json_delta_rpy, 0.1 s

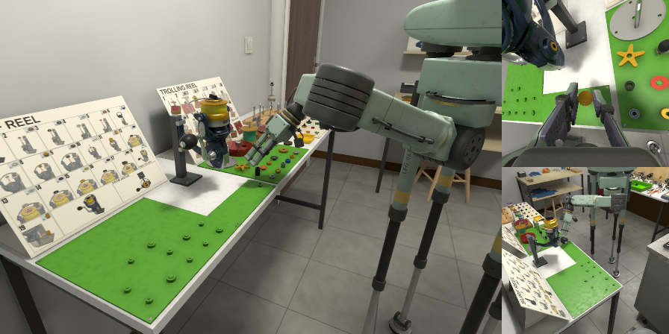R 506 -387 89, 58 -26 -77, -78 -44 -45, 25. Base. Camera 938 327 431, -46 -79 -41, -87 50 1

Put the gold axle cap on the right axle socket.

{"arm": {"position": {"x": 2.0, "y": -6.2, "z": 3.3}, "rotation": {"roll": 4.9, "pitch": -5.7, "yaw": -1.2}, "grip": 0.15}}
